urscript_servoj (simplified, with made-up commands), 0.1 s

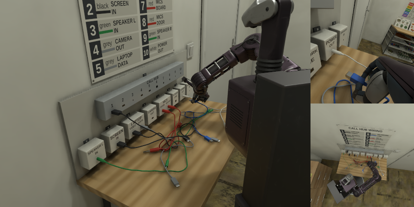R joints 113 6 -127 99 -111 73 -19, 555 7 937, 31 25 -92, 57 -82 -3, 4, tips 18 27 91, 15 49 92, 5 38 53, -9 37 46, -19 35 42. Torso joints 625. Base. Camera -493 426 1422, 90 -18 -40, -22 -98 -5
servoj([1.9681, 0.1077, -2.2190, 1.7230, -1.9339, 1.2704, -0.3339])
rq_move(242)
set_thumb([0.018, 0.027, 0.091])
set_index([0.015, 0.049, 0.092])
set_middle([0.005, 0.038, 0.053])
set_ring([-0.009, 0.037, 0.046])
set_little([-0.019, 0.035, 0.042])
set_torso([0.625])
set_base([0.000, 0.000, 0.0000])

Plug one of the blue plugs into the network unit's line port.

servoj([1.9346, 0.0656, -2.2371, 1.6596, -2.0152, 1.2186, -0.3831])
rq_move(255)
set_thumb([0.017, 0.039, 0.084])
set_index([0.017, 0.038, 0.086])
set_little([-0.018, 0.035, 0.042])
set_base([0.000, 0.000, -0.0001])
